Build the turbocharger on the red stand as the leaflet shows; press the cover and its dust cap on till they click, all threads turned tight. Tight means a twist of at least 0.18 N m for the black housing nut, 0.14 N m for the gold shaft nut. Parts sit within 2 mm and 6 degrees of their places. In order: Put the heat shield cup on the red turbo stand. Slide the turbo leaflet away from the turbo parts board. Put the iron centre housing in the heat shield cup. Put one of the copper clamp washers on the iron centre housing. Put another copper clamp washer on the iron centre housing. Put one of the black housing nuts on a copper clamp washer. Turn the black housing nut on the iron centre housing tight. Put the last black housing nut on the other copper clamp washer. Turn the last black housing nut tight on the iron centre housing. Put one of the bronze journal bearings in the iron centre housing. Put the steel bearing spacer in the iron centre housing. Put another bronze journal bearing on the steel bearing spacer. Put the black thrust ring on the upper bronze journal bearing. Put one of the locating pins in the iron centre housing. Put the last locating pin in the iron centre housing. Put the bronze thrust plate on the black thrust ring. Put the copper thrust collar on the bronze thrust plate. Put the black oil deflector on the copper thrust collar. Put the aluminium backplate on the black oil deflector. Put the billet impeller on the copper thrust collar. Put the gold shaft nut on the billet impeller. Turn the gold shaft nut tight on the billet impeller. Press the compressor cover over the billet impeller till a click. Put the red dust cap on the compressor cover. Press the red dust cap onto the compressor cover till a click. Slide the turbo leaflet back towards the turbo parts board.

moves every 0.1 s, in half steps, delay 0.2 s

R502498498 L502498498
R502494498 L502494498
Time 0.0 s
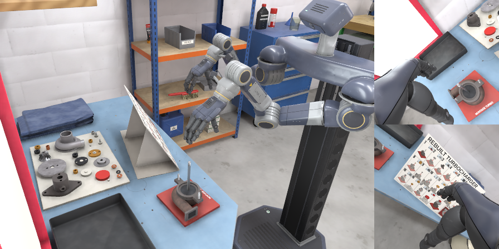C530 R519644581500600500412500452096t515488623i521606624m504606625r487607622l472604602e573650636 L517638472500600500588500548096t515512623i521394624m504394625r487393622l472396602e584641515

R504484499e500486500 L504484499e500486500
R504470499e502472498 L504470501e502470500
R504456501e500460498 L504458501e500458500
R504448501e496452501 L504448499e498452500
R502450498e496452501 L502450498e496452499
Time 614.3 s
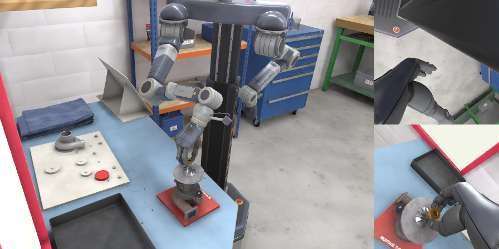C530 R507667472500600500426500433020t514529625i523563625m506564625r490542558l478541552e470632542 L598681621565514575529404493096t515512623i521394624m504394625r487393622l472396602e627614620

Rt504510498i500496499m500498499l501500499
R499498498t502505499i500498499m500499499
R499498498501496502500t499500500i499500500m500501500r500500501l500500501
R499498498501478502500t500498500i500502500m500502500r500500501l500500501
R500498500500452500500t500497500i500503500m500503500e460504520
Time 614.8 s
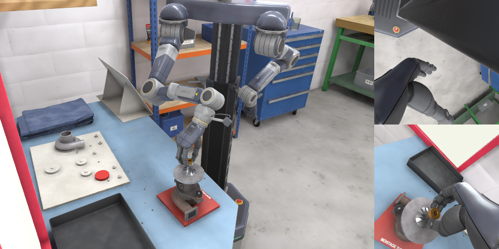C530 R507667472500600500425500433019t515529624i524564625m506563624r490542557l479541552e470632542 L598681621565514575529404493096t515512623i521394624m504394625r487393622l472396602e627614620

R498500501500428500500i500503500m500503500
R497500502500412500500
R498500504500402500500e430502544
R500498503500400500500
R500498503500402500500
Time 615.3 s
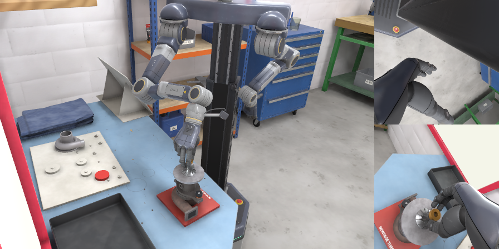C530 R507667472500600500477500403026t514526624i523567625m506567624r490542558l478541553e454634551 L598681621565513575529404492096t515512623i521394624m504394625r487393622l472396602e627614620

R500500503500404500500r500500502l500498502
R498500501500406500500m500501501l501498503
R497498500502408499500r500497504l500499502
R499498498502410499500t501500500i501501500r500498504l500500502
R503498500502408499500r500498504l500500502
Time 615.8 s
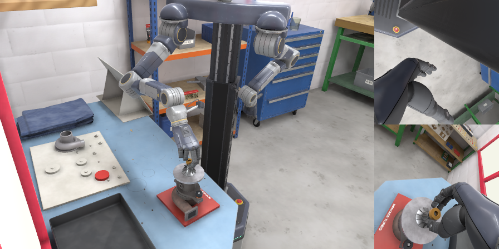C530 R507667472499600500564501423027t514526624i523567625m506568625r490542560l478539555e445627552 L598681621565514575529404492096t515512623i521394624m504394625r487393622l472396602e627614620

R501498502499404498500r500500502
R501498502499400498500r500500502l501500502
R503498500500402500500e566442427
R504498502500412500500r500500502l501500502
R501498502500428500500
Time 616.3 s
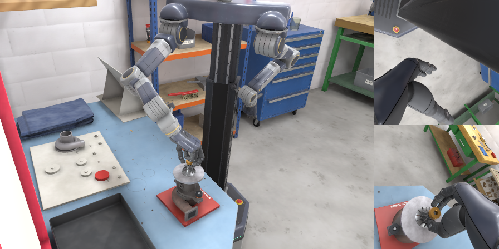C530 R507667472499600500600501503027t515526624i524568625m506568625r490540565l478539557e456615536 L598681621565513575528404492096t515512623i521394624m504394625r487393622l472396602e627614620

R501498502499458498500
Rl500500501
hold
hold
hold
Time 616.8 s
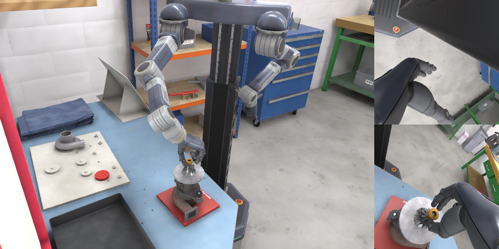C530 R507667472500600500589500545028t515525624i524568625m506568625r490540566l479539559e466609529 L598681621565514575529404492096t515512623i521394624m504394625r487393622l472396602e627614620

hold
R500498503501504502500t500505500i500496500m500495500
R500498503500512500500
R497500502500534500500
R497500502500560500500t500504499i499500500m500499499e433536544
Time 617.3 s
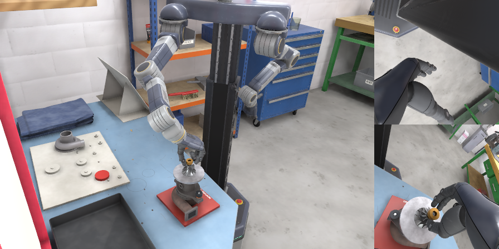C530 R507667472499600500591500542024t515527625i524566625m506566626r490540566l479539560e465610530 L598681621565514575529404492096t515512623i521394624m504394625r487393622l472396602e627614620

R498500504498582501500t501510497i499497499m500497498r500501498l500500498
R498500504500594500500r500500497l501500497
R501498504499596498500t502511497i499495498m500495498e443544567
R504498505499596498500t503514496i499492498m500493498r500500497l501501497e461542561
R502498503500594500500t503517494i499491497m499492496r500500497e486548552
